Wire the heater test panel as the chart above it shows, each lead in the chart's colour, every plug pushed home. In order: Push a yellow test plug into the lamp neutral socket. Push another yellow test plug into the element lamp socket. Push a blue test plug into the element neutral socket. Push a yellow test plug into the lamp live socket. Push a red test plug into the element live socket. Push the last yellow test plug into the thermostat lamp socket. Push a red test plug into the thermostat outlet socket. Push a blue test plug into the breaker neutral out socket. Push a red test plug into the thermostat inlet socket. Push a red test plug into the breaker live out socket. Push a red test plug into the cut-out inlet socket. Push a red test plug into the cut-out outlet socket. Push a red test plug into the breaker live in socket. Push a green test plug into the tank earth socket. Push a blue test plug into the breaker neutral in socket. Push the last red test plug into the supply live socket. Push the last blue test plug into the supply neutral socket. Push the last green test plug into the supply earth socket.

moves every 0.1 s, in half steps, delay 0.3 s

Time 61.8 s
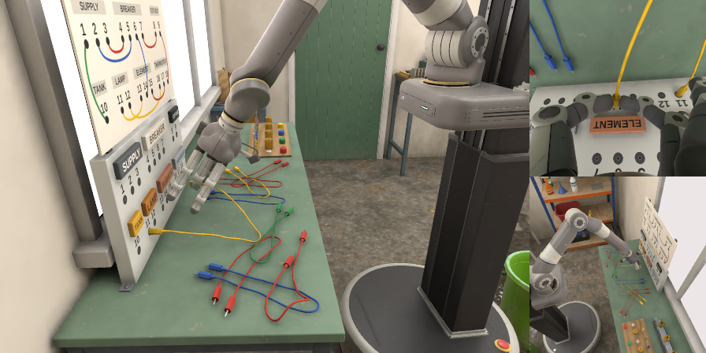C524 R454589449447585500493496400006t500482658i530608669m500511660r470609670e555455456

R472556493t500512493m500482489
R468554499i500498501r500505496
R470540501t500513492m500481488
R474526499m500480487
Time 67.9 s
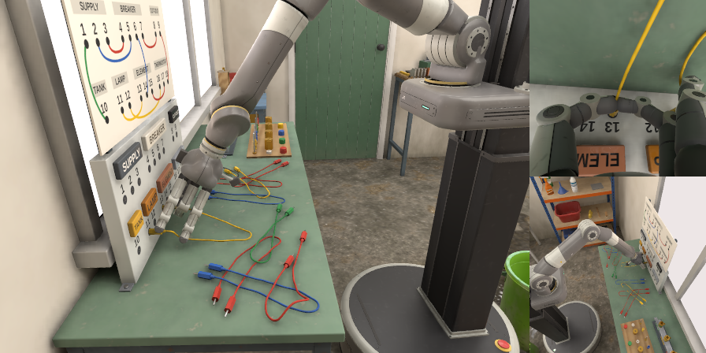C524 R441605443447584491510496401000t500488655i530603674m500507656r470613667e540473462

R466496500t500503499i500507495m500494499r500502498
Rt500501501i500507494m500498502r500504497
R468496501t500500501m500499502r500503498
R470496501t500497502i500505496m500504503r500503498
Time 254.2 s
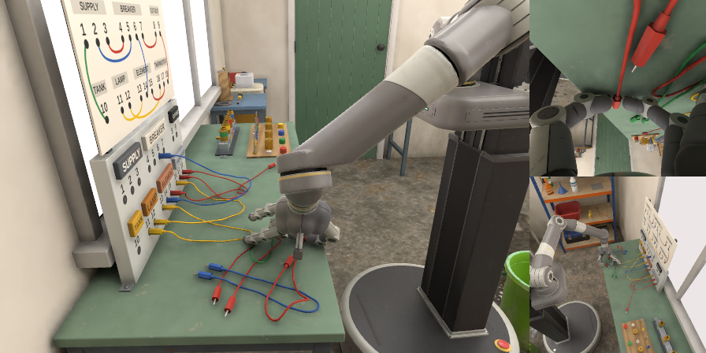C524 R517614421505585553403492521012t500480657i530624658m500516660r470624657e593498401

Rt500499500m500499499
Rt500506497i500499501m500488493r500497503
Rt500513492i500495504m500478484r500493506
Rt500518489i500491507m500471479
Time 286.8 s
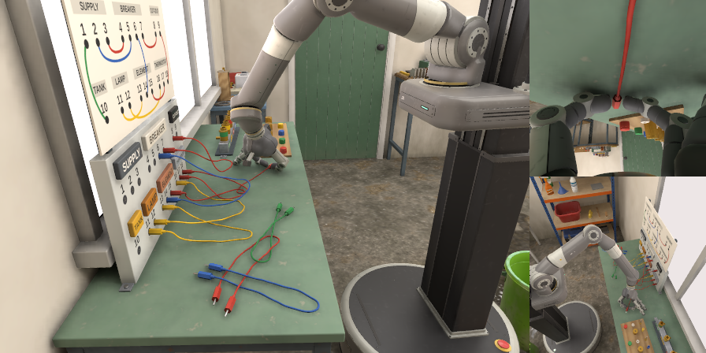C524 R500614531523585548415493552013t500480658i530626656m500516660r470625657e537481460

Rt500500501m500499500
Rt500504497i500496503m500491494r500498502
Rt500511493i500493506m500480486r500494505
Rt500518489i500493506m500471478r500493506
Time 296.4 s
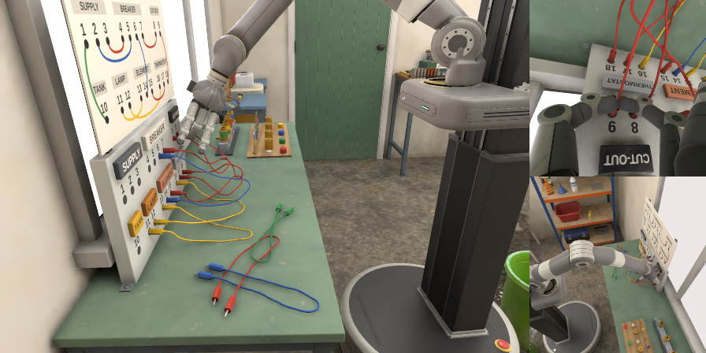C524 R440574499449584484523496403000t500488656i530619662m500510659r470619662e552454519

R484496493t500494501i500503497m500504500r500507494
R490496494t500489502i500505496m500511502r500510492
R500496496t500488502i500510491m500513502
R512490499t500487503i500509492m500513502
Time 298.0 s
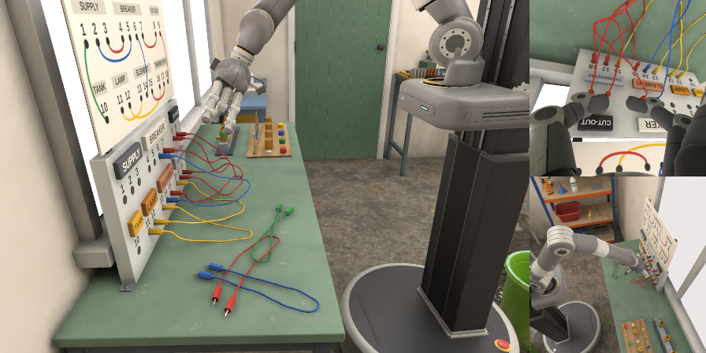C524 R462558483448584484523495403023t500476658i530625657m500522660r470625657e570434509

R523512437500510500500
R521516443500510500500
R516516447500512498500
R516514449500512500500
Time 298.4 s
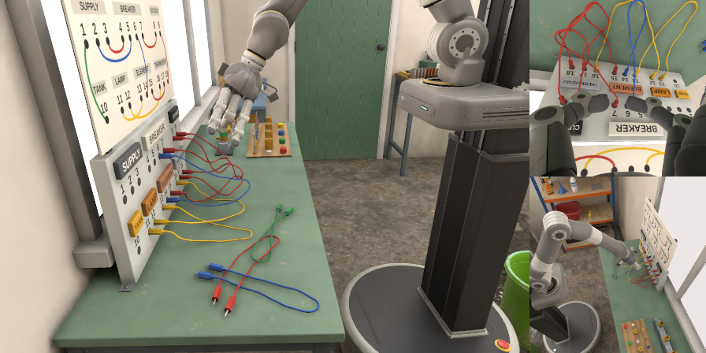C524 R468561466448584487516495401023t500476658i530625657m500522660r470625657e572432492

R518516447500510500500e509506432
R518518445500510500500e509510434
R516518447500512500500
R517516443500512500500
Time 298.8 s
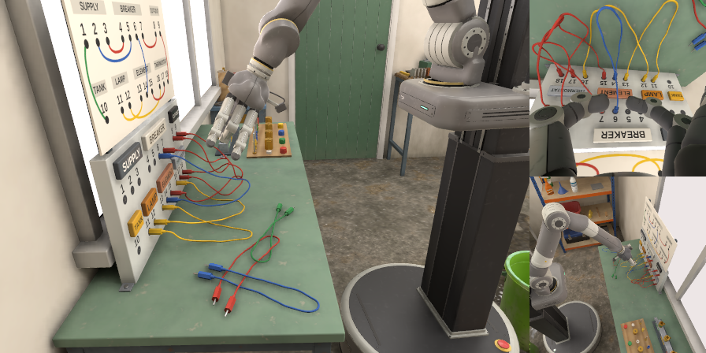C524 R472564454447584491508494400023t500476658i530625657m500522660r470625657e573432476

R519520435500514500500
R517530423500514500500e516528415
R516538411500514500500
R512548402500512500500
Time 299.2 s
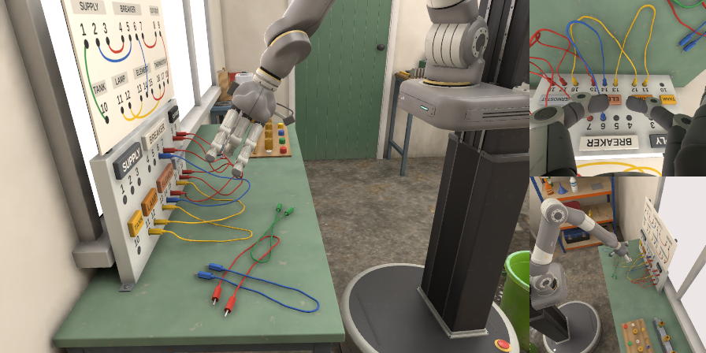C524 R476568442447585496498494400023t500476658i530625657m500522660r470625657e576436459

R509554394498510500500
R505560394498508500500
R501562398500506500500
R498564408500504500500
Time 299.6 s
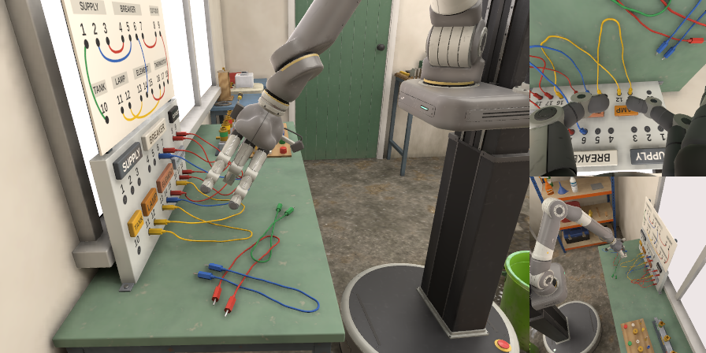C524 R478579420447585501489493401023t500476658i530625657m500522660r470625657e578446439

R497564422498504500500
R496560444
R496550464
R497534482498500502500
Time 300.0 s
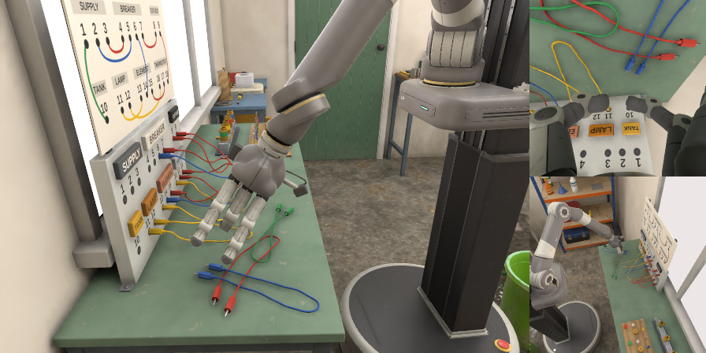C524 R478593400448585503484494402023t500476658i530625657m500522660r470625657e576462425

R496522494
R498510500
hold
hold
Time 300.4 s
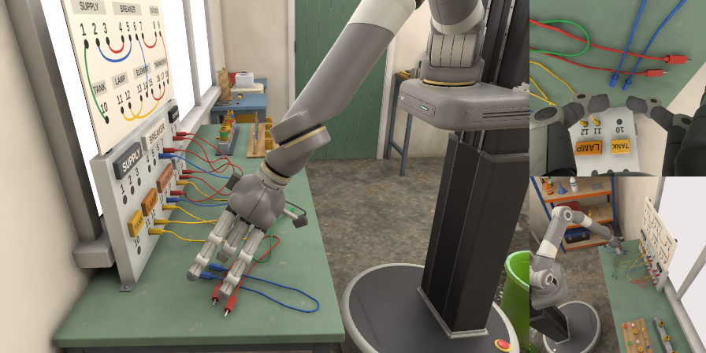C524 R477602394447585503483493402023t500476658i530625657m500522660r470625657e575470420

hold
R490518504498502500500t500499500
R482536505498506500500t500501499i500498501m500495498r500499501
R480548507498506500500t500501500i500500499m500499500r500500499
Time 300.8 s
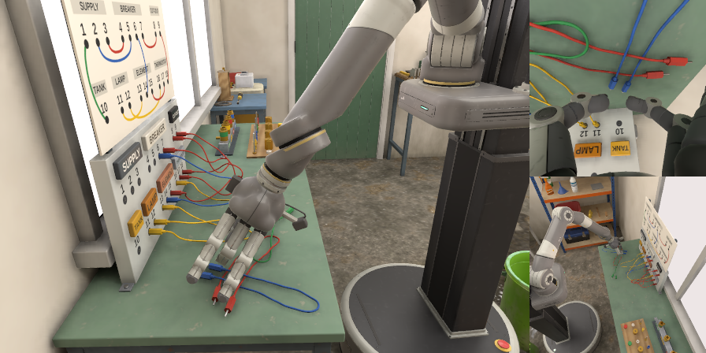C524 R477602394447585503483493402023t500476658i530625657m500522660r470625657e575471420

R482546503496504500500t500503499i500498502m500494498r500498501
R490536504t500501500i500502499m500501501r500501499
R496524502r500505496
R502512500500500502500r500505496
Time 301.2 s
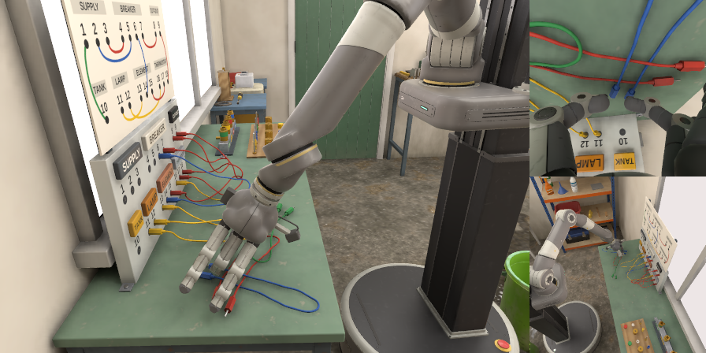C524 R472611395447585503479491403019t500477658i530624657m500519659r470622660e570479418

hold
hold
Rt500503501m500496500
Rt500504501m500495500
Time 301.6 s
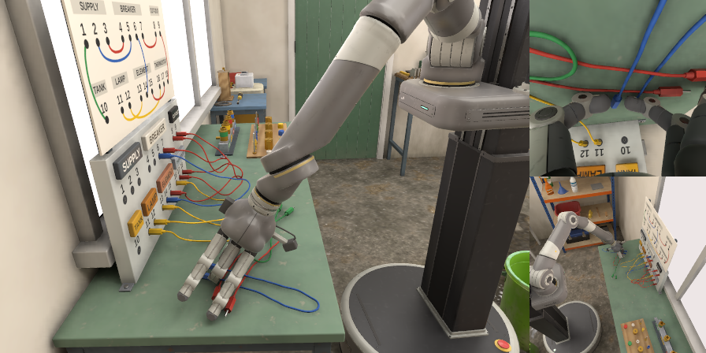C524 R472614396446584503479490403018t500478657i530625657m500520660r470625657e570482417

Rt500504501
Rt500504501m500495500
Rt500503501m500495500
Rt500503501m500495500
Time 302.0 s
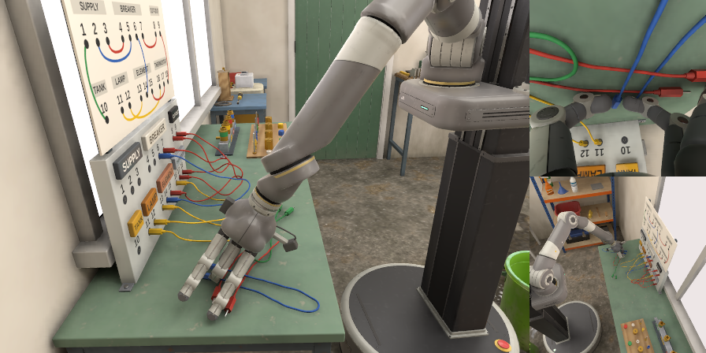C524 R472614396447584503479490403012t500481657i530625657m500516660r470623658e570482417

Rt500502499m500495497r500501499
Rt500510495i500497503m500483490r500498502
Rt500517489i500493506m500473481r500494505
Rt500519488i500490508m500470479r500491507
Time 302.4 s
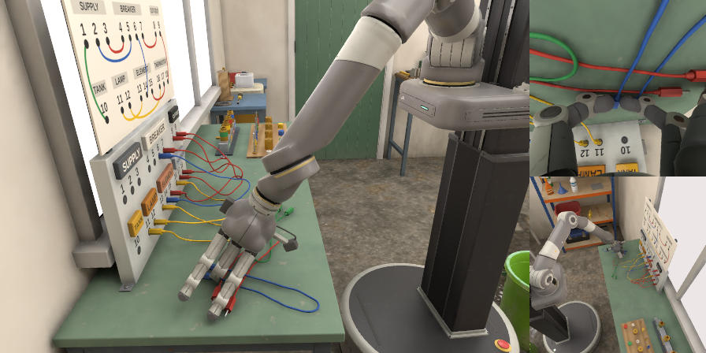C524 R472614396447584503479490403007t500483658i530625657m500513661r470623659e570481417

Rt500520487r500491507
Ri500492506m500470479r500494505
Rt500521486i500492506r500497502
Rm500470478
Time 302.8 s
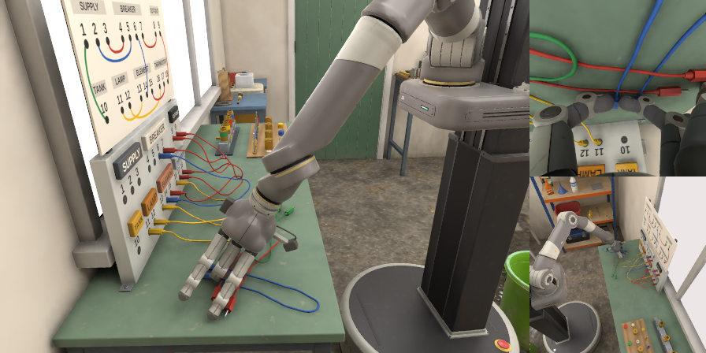C524 R472614395446584503479490403006t500482659i530619662m500512660r470612668e570481417

Ri500492506r500498501
Rr500497502
R500502504504500498500
R502498504508502498500i500492506r500496502
R506494504510502498500r500498501
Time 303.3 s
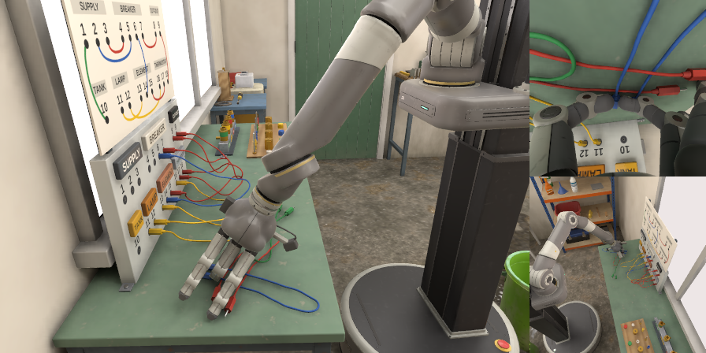C524 R472614395446584502480489403006t500482659i530617664m500511660r470608670e570481417

R512492503512500499500
R518492503512500499500i500492505r500497501
R526492505512500499500
R532490507
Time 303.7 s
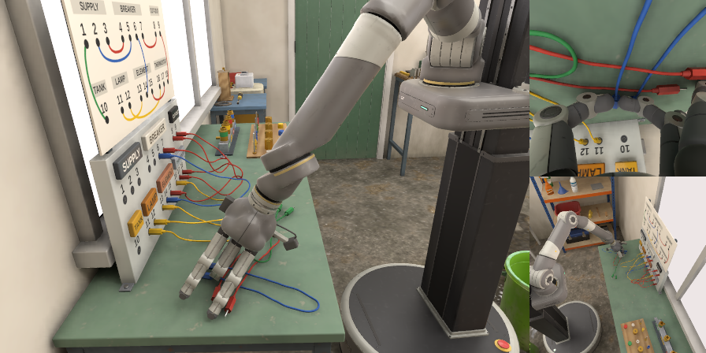C524 R473612395447585505479493403005t500483659i530615665m500511660r470604672e571480417

R536486510i500492505r500495502
R534476511500502500500i500492505r500495502
R531466513498506500500t500520487i500492505m500471480r500494503
R533466517496516500500t500517489i500492504m500476484r500493503
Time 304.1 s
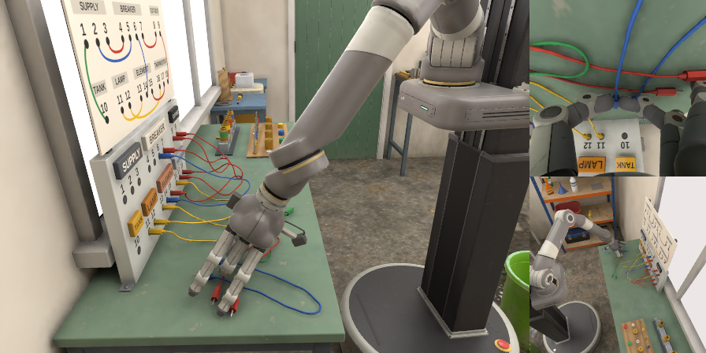C524 R478610396448585509478497402005t500483659i530610669m500511660r470601674e576477415

R537474524496528502500t500514492i500492504m500481489r500492503
R543488528498540502500t500512492m500483490r500495502
R549498530500550500500t500514491i500496502m500480488r500499500
R553504534500558500500t500516490m500477485r500503499
